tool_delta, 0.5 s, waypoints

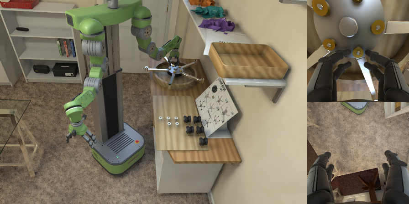R -342 1002 785, 0 100 0, 98 0 -20, 126, tips 18 -74 147, 18 74 147, -18 74 147, -18 -74 147. L 273 1104 1871, -1 100 0, -100 -1 -1, 33, tips 18 25 146, 18 -24 146, -18 -24 146, -18 24 146. Base. Camera 1978, 5 65 76, 100 -7 0

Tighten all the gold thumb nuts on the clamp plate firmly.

R500500500500500500500 L501505500501499467502i500499500m500500500r500500500 B500500500
